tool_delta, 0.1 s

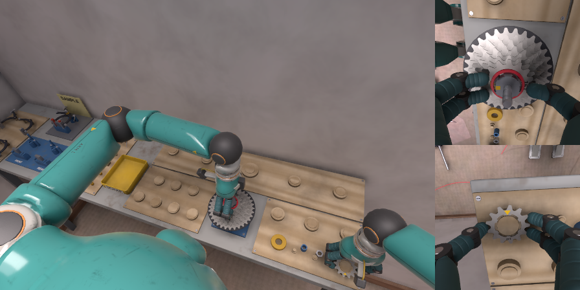R 261 731 208, -3 100 1, -93 -3 36, 51, tips 0 -34 146, 12 34 147, -12 33 147. L -30 650 360, -2 100 0, 37 1 93, 44, tips 0 32 130, 12 -29 131, -12 -29 131. Base. Camera 749, -8 74 66, 99 10 0

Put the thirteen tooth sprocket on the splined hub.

R500500500500500500484t500506499i500495499m500496499 L500500500500500500502t500501500i500498500m500499500 B500500500
